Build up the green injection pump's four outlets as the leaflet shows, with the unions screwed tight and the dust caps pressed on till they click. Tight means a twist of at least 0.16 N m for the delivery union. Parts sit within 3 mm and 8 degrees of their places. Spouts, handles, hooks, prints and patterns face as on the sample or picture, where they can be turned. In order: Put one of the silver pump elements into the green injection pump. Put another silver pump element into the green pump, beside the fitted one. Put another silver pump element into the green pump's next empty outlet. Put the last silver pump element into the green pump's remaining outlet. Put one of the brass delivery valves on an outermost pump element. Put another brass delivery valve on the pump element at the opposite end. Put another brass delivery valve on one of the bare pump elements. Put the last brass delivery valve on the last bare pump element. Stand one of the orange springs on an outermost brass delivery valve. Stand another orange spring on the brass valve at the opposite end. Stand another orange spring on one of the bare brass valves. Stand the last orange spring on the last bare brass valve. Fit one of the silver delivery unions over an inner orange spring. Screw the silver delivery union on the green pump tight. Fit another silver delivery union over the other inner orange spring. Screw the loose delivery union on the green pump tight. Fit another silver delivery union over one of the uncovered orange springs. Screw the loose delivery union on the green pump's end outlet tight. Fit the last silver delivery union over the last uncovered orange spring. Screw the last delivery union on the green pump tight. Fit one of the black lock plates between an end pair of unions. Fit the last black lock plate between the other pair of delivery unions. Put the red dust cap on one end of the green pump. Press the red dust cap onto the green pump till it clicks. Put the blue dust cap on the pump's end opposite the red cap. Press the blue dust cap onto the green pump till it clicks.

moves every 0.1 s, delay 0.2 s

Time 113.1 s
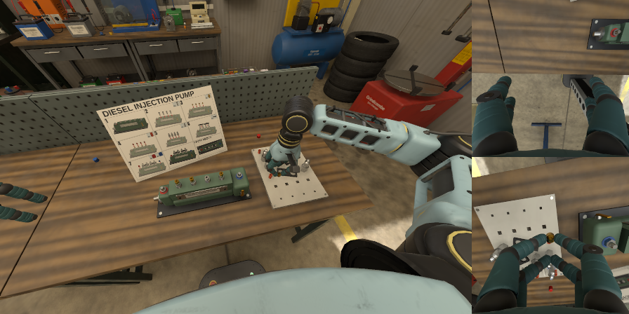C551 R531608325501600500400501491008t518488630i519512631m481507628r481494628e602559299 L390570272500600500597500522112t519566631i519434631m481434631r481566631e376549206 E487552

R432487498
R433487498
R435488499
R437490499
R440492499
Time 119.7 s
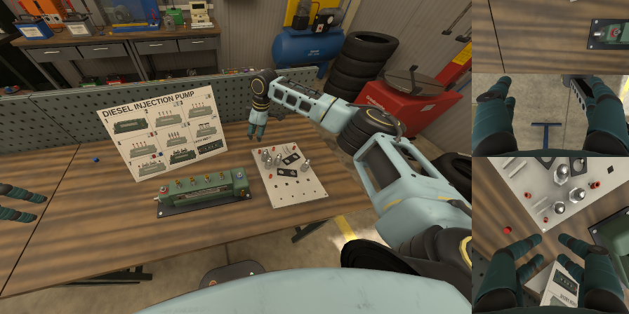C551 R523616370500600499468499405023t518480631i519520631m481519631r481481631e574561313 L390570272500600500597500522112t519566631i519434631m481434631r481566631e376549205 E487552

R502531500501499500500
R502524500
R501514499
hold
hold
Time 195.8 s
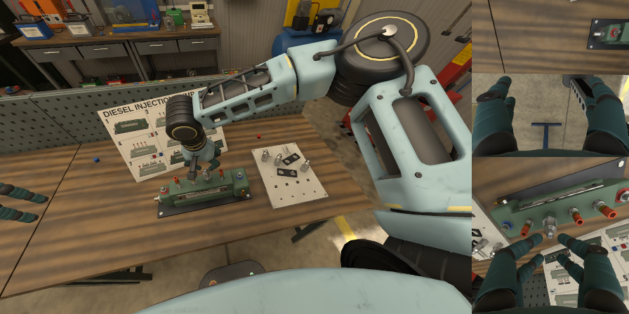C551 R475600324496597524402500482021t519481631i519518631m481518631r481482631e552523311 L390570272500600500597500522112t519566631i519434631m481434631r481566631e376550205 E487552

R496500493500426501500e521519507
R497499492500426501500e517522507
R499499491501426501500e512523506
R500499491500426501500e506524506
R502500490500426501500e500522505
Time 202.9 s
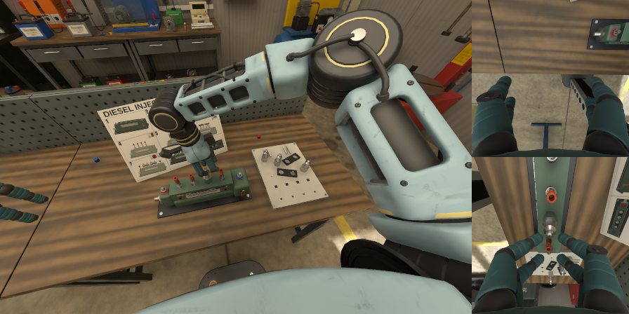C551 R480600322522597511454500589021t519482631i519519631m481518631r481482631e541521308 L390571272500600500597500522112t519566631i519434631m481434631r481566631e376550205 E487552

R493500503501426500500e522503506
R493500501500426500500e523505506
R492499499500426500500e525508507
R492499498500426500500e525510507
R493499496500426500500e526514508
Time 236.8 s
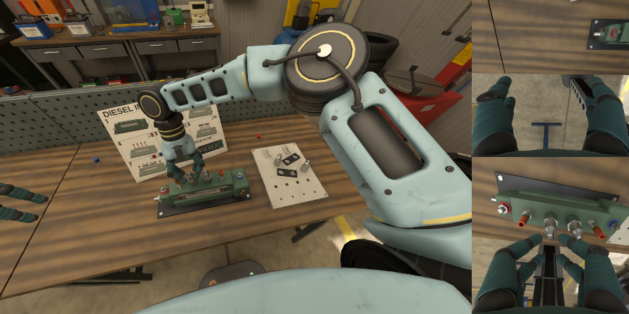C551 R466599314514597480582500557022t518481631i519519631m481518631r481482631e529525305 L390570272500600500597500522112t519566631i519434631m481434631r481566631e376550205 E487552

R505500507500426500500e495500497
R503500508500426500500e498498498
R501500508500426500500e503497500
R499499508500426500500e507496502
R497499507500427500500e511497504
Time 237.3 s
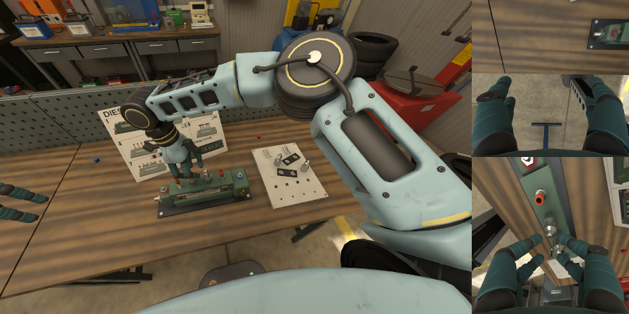C551 R468599318524597502491500600022t518481631i519519631m481518631r481482631e528525305 L390570272500600500597500522112t519566631i519434631m481434631r481566631e376550205 E487552

R496499506500427500500e515497506
R494499504500426500500e518499508
R493499503500426500500e521501509
R493499501500426500500e523504510
R493499499500426500500e524507511
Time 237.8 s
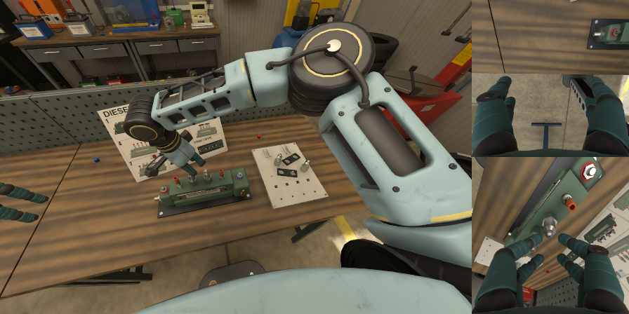C551 R465599321510597522408500540022t518481631i519519631m481518631r481482631e535524307 L390570272500600500597500522112t519566631i519434631m481434631r481566631e376550205 E487552

R493500497500426501500e525510511
R493500495500427501500e524513511
R494500494500427501500e522517511
R495499493500426501500e519520510
R497499492500426501500e515522509
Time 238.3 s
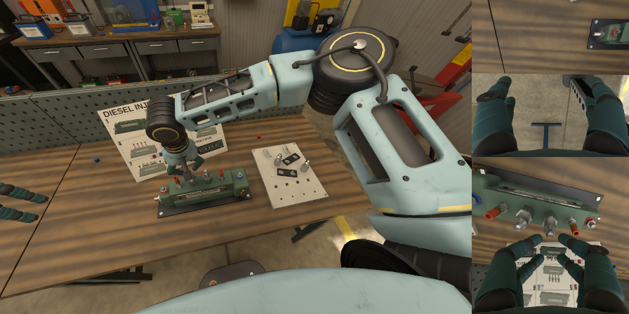C551 R461599321485597519420500440022t518481631i519519631m481518631r481482631e545528312 L390570272500600500597500522112t519566631i519434631m481434631r481566631e376549205 E487552

R499499491501426501500e510525508
R501499490501426501500e504523506
R503500491500426501500e498522504
R504500491500426501500
R505500491500426501500
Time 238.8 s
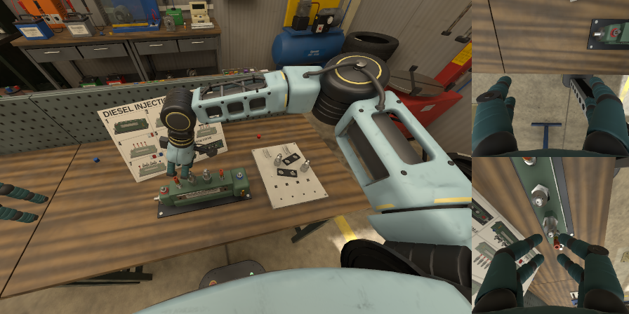C551 R460599317476597497513500401022t518481631i519519631m481518631r481482631e549537315 L390570272500600500597500522112t519566631i519434631m481434631r481566631e376550205 E487552

R507501492500428501500t501505500i500496500m500494500r500505500e483516499
R507504494500438501500
R506507495500452500500t500505500i500496500m500494500r500505500
R504506497500471500500t500505500i500496500m500495500r500505500
Rt500505500i500496500r500504500
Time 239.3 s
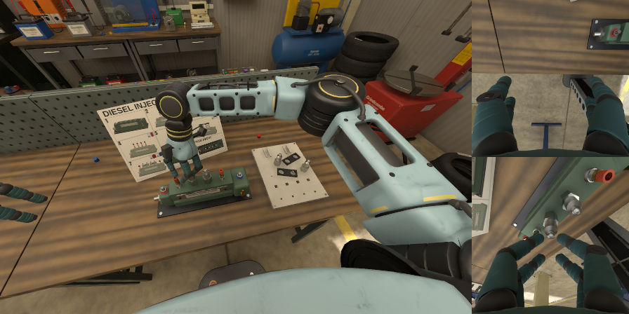C551 R462600314489597477590500457015t519485631i519516631m481514631r481486631e543543315 L390570272500600500597500522112t519566631i519434631m481434631r481566631e376549205 E487552

R502501499500495500500i500496500
Rt500505498i500492497m500492496r500507497
Rt500511494i500483492m500482491r500516492
Rt500514492i500479489m500479488r500520489
Rt500512494i500481491m500485492r500515492
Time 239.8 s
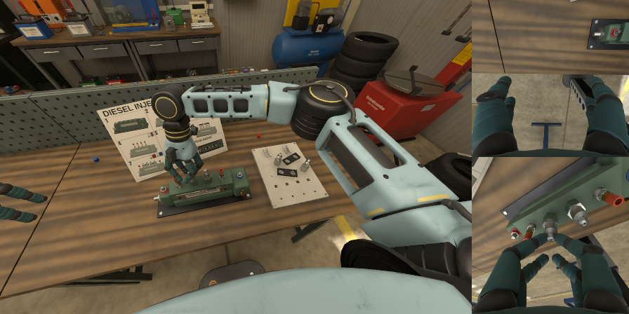C551 R462601313494597476597499474008t519489631i519513631m481507630r481492630e542544314 L390570272500600500597500522112t519566631i519434631m481434631r481566631e376549206 E487552

Rt500514494i500478490m500483491r500517491
Rt500515493i500475487m500480489r500520489
Rt500516492m500480488r500521488
Rr500520488
Rt500515493i500476488m500481489r500519489
R501499500500506501500
R500499500501516501500t500514494i500477489m500482490r500518490
R498499501501532500500e509495502
R496499503500550500500
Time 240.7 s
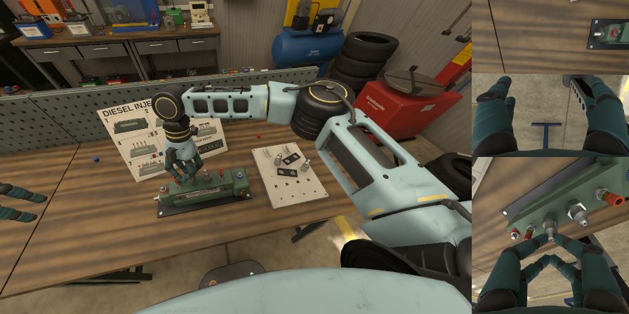C551 R462601313493597476596500471006t518490630i519512631m481504629r481494629e543544315 L390570272500600500597500522112t519566631i519434631m481434631r481566631e376549206 E487552

R496499505500563500500t500513494i500479489m500483491r500517491e514488502
R496499506500570500500m500484491r500516491e514482500
R498499507500573500500t500512494i500480490m500485492r500515492
R499499508500574500500t500511495i500481491m500486493
R501499508500574501500i500482491r500514493e499478496
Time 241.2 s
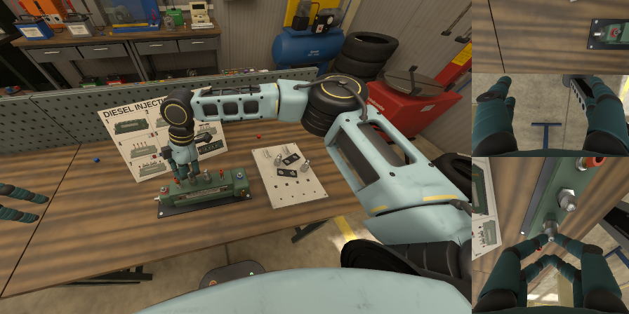C551 R460602315479597488548500412006t518490630i519512631m481505629r481494629e548539315 L390570272500600500597500522112t519566631i519434631m481434631r481566631e376550205 E487552

R503499508500574501500e493477494
R505499507500574501500e487476492
R506499506500575500500e482479491
R507499505500575500500e477482490
R508499504500575500500e475486489
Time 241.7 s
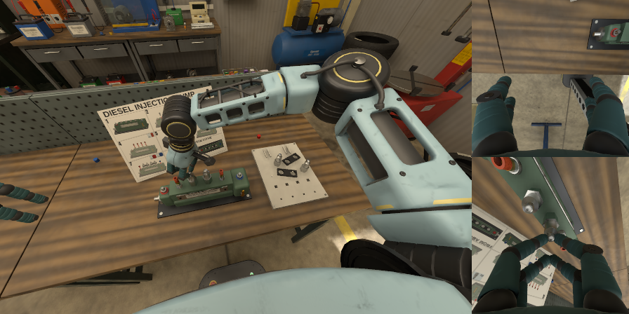C551 R460602320479597513447500415006t518490631i519512630m481505629r481494629e546530313 L390570272500600500597500522112t519566631i519434631m481434631r481566631e376549205 E487552

R509499502500574500500e474490489
R510499500500574500500e474493489
R510499498501575500500t501513495m500485492r500515492e474497490
R509499496501575500500e475501491
R508499494501575500500e477502491
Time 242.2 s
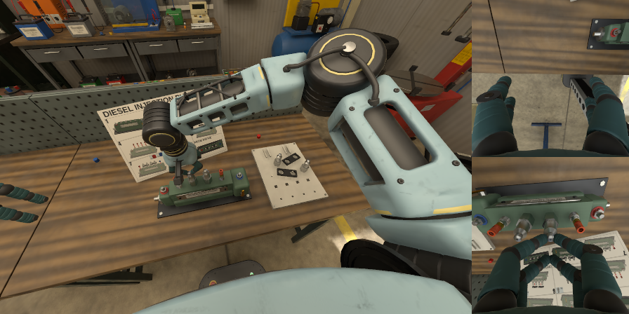C551 R464602322501597524400500505006t518489631i519511630m481505629r481494629e536525308 L390570272500600500597500522112t519566631i519434631m481434631r481566631e376549205 E487552

R507499493500574500500e481505493
R506499492500574500500t500513494i499484492m500486492e483505494
R504500491500574500500t500512494i499485493m500487493r500513493e487507496
R502500490500575500500i499485494e492507498
R500499490500575500500t501512495i499486494m500488494r500513494e496505499
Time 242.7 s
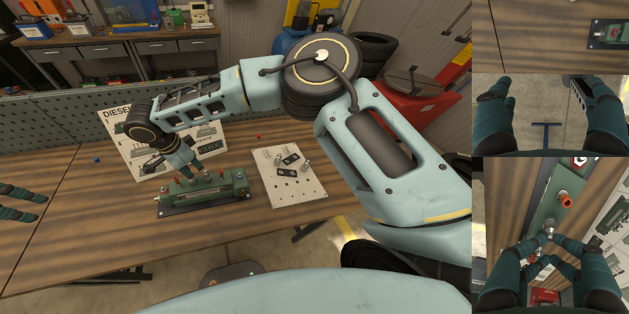C551 R468602319522597511455500590006t518489631i519511630m481505629r481494629e528527306 L390570272500600500597500522112t519566631i519434631m481434631r481566631e376550206 E487552

R499499491500575500500t501513494i499484492m500486492r500514492e500503501
R497499491500574500500t501514494i499482492m500485492r500516492e504501502
R495499492500574500500i499482492e508500504
R494499494500575501500i499482492r500515492e512495504
R493499496499575501500t501513494i499482491e515492504
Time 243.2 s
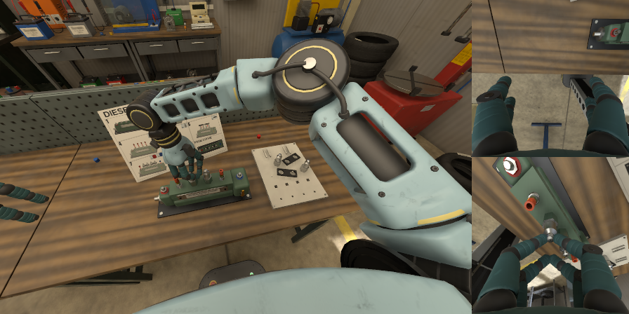C551 R467602315521597487557499582006t518489631i519511630m481505629r481494629e528528306 L390570272500600500597500522112t519566631i519434631m481434631r481566631e376550206 E487552

R492499497499575501500t501512495i499483492m500486493e516489503
R493499498499567501500t500506498i499491497m500493497r500507497e512482498
R494499498499555500500t499500500i500499500m500499500r500500501e498470485
R496499500499539500500t500498500i500502500m500502500r500498500e490468478
R498499500500522500500t500496500i500504500m500504500r500496500e490477482
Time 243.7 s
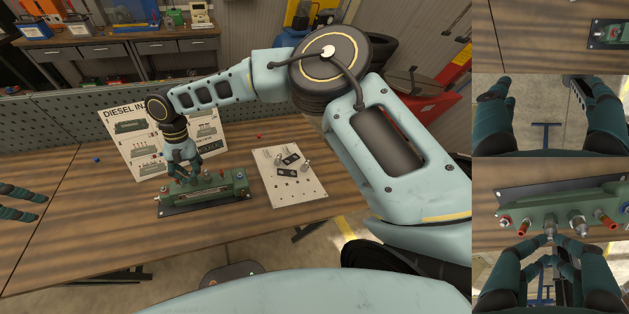C551 R464602313499597476600500495007t518489631i519512631m481505630r481493630e533521306 L390570272500600500597500522112t519566631i519434631m481434631r481566631e376549206 E487552

R501498500500504501500t501493500i500507500m500510500r500492500
R503496499500487501500i500507500m500510501r500492501e502507505
R506494499500468500500i500503500m500509501r500493501e505522515
R508493500500450500500t500499500e502529516
R509494502500437500500i500499500r500497500e494527510
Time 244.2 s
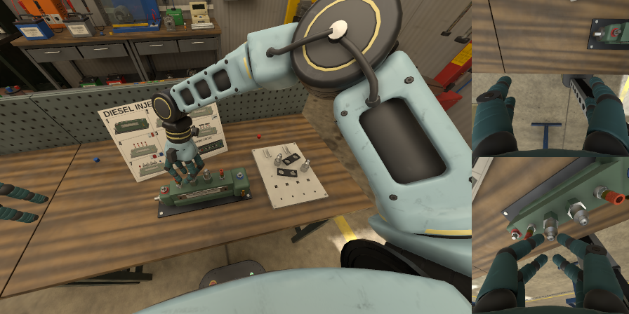C551 R463601313495597475598500479021t518482631i519520631m481514630r481485631e532518303 L390570272500600500597500522112t519566631i519434631m481434631r481566631e376549206 E487552

R510497503500430500500e488520503
R509498503500427500500i500499500e485514499
R508499504500426500500e487509497
R507499506500426500500e490506497
R506500507500426500500e493502497
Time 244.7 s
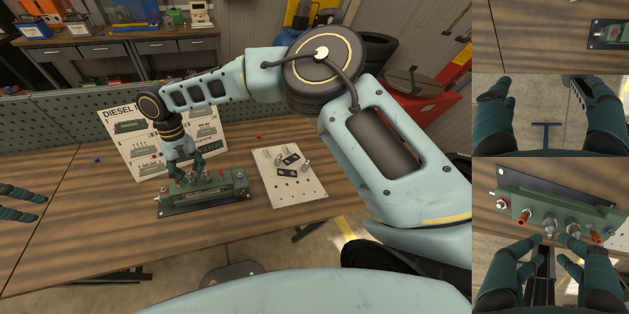C551 R467600314516597481576500565021t518481631i519519631m481518631r481482631e529525305 L390570272500600500597500522112t519566631i519434631m481434631r481566631e376550205 E487552

R504500508500426500500e497499498
R502499508500426500500e501497499
R499499507500427500500e505497501
R497499507500427500500e509496503
R496499506500426500500e513497505
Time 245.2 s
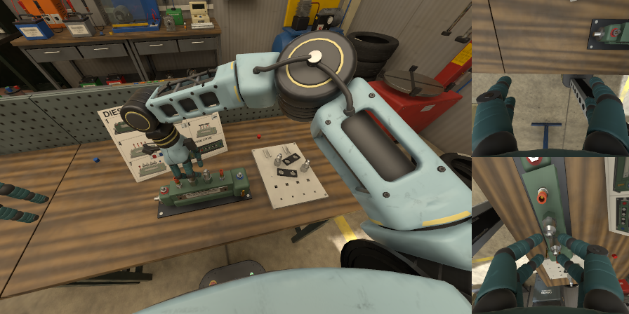C551 R468600318524597505480500598021t518481631i519519631m481518631r481482631e528525305 L390570272500600500597500522112t519566631i519434631m481434631r481566631e376550205 E487552

R495499505500426500500e516498507
R494499504500426500500e520500508
R493500502500426500500e522502509
R493500500500426500500e523505510
R492500498500426500500e524508511
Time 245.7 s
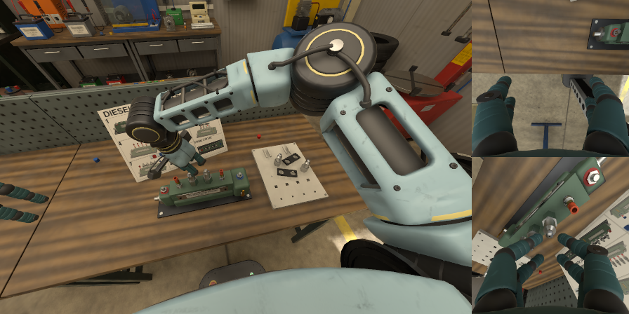C551 R465599321507597523405500530021t518481631i519519631m481518631r481482631e536524308 L390570272500600500597500522112t519566631i519434631m481434631r481566631e376550206 E487552

R493499496500427500500e524511511
R494499495500427501500e523515511
R495499493500426501500e521519511
R496499492500426501500e518522510
R498500491501426501500e513522508
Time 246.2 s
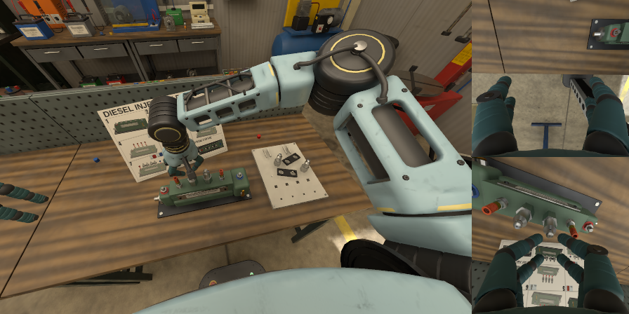C551 R461600320484597517427500432021t518481631i519519631m481518631r481482631e546528312 L390570272500600500597500522112t519566631i519434631m481434631r481566631e376549205 E487552

R500500491501426501500
R501499491500426501500
R503499491500426500500e495522503
R505500491500426500500e489519501
R507501491500426501500e484517500
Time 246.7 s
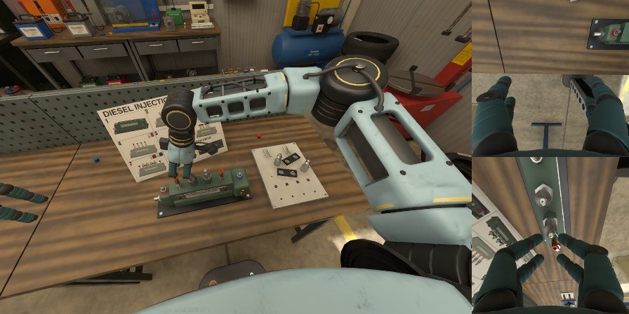C551 R460599316476597494524500403021t518481631i519519631m481518631r481482631e549538315 L390570272500600500597500522112t519566631i519434631m481434631r481566631e376550205 E487552

R507503493500432501500t500505500i500495500m500496500r500504500e481516499
R507506494500444501500e484511498
R506507497500462500500t500505500i500495500m500496500r500504500
R504505498500479500500t500505500i500495500m500496500r500504500
Rt500504500i500495500m500496500r500504500
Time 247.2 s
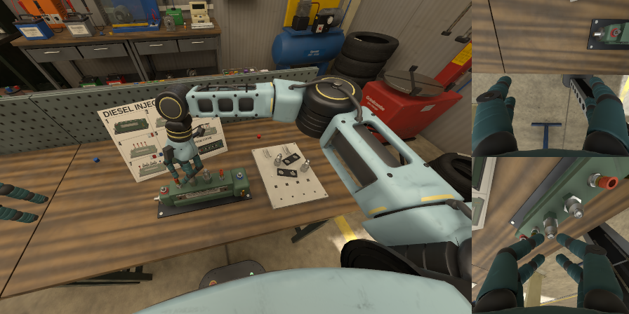C551 R462601313491597477593500462013t518486631i519515631m481515631r481485631e543544315 L390570272500600500597500522112t519566631i519434631m481434631r481566631e376550205 E487552

Rt500501500i500500499m500496500r500504500
Rt500505498i500493497m500495498r500505498
Rt500513494i500480491m500483492r500517492
Rt500520489i500471483m500475484r500525484
Ri500471484m500478487r500522487
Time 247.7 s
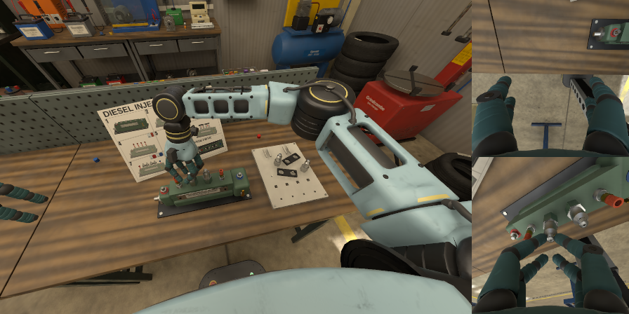C551 R463602313494597476597500474008t518489631i519513631m481509630r481490630e542544314 L390570272500600500597500522112t519566631i519434631m481434631r481566631e376549205 E487552

Rt500518491m500480488r500520488
Rt500518491m500480488
Rt500519490i500471483m500479487r500521487
hold
R501499499500502500500
R500499499500511500500
R499499500500523500500
R497499501500542501500
R496499503500557501500e517489502
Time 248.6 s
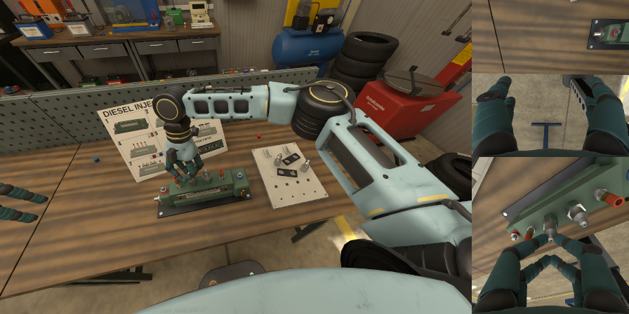C551 R463602313493597476595499468005t518490630i519512630m481505628r481495628e543544315 L390570272500600500597500522112t519566631i519434631m481434631r481566631e376549205 E487552

R496499505500568500500
R496499506500572500500
R497499507500574500500
R499499507500574500500e503479497
R501499508500574501500e495476495
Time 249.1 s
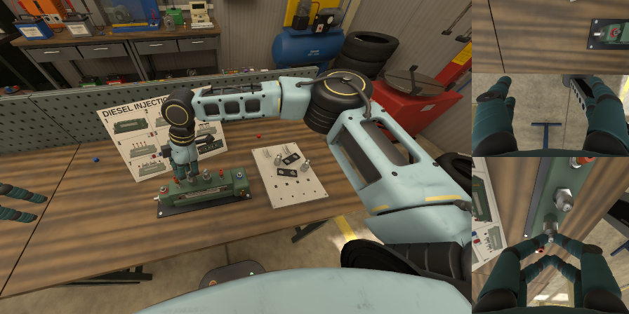C551 R460602316478597491538500408005t518490630i519512631m481505628r481495628e548538315 L390570272500600500597500522112t519566631i519434631m481434631r481566631e376549205 E487552

R502499508500574501500e489475493
R504499507500574500500e484477491
R506499506500574500500e479480490
R507499505501575500500e476485490
R508499504501575500500e474487489
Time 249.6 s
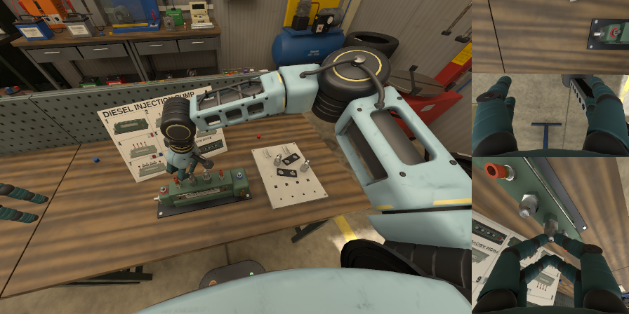C551 R460602320481597515439500421005t518490630i519512630m481505628r481495628e544529312 L390570272500600500597500522112t519566631i519434631m481434631r481566631e376550205 E487552

R509499502501575500500e473491489
R509499501500575500500e473495489
R509499499500575500500e474499490
R509499497500574500500e476501491
R508499495501574499500e478504492
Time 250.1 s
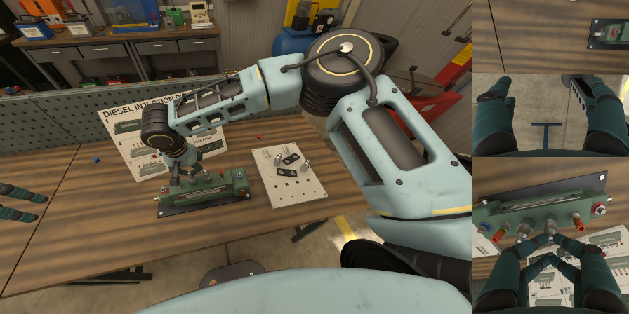C551 R464602321504597524401500516005t518490630i519511630m481505628r481495628e535525308 L390570272500600500597500522112t519566631i519434631m481434631r481566631e376550206 E487552

R507499494501574499500e481505493
R506499493500575499500e484506495
R504499492500575500500e489506497
R503499491500575500500e493506499
R501499491500575500500e497504500
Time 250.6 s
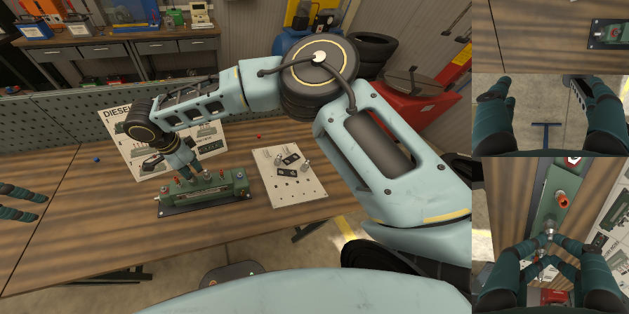C551 R468602319523597509465500594005t518490630i519511630m481505628r481495628e528527306 L390570272500600500597500522112t519566631i519434631m481434631r481566631e376549206 E487552

R499499491500575500500e501503502
R498499492500574500500e505500503
R496499493499574500500e509498504
R495499494499574500500e512495504
R494499495499575500500e514491503
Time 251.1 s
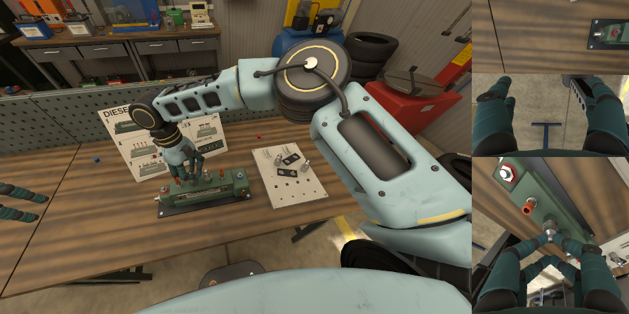C551 R467602315518597485565500576005t518490630i519511630m481505628r481495628e530527306 L390571272500600500597500522112t519566631i519434631m481434631r481566631e376549205 E487552

R493499496499572500500t500515493i500477488m500484491r500516491e514486500
R494499497499561500500t500505498i500492497m500494497r500506497e505475491
R495499498499547500500t500499500i500501500m500501500r500499500e493467480
R497499499500529500500t500497500i500503500m500503500r500497500e488472480
R499498500500513500500t500495500i500505500m500505500r500495500
